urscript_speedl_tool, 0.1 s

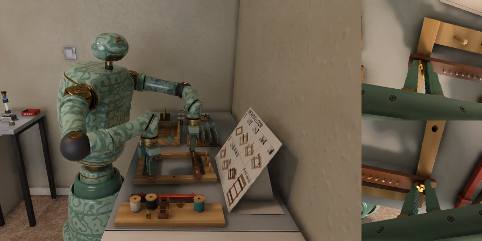R -119 544 962, 0 100 0, 47 0 -88, 13. L 61 542 1190, 0 100 1, 4 1 -100, 13. Base. Camera 602, 0 32 95, 100 -1 0

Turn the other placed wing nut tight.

speedl(in_tool([0.000, 0.000, 0.000, 0.02, 0.00, 2.20]), a=5) # right
rq_move(253) # right
speedl(in_tool([0.000, 0.000, 0.000, -0.01, 0.01, 2.22]), a=5) # left
rq_move(253) # left
set_base([0.000, 0.000, 0.00])
